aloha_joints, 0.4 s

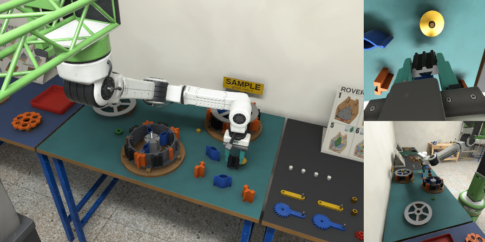R joints -2 58 87 82 -58 -89 -86, 673 -357 73, 0 0 -100, 10 -99 0, 45. Torso joints 537. Base. Camera -287 -543 984, 73 32 -60, 40 -92 0
[-0.032, 1.015, 1.512, 1.437, -1.013, -1.547, -1.497, 0.48, 0.537, 0.000, 0.000, 0.000]

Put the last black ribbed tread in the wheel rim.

[-0.315, 1.155, 1.598, 1.772, -1.156, -1.629, -1.020, 0.35, 0.539, 0.000, 0.000, 0.000]
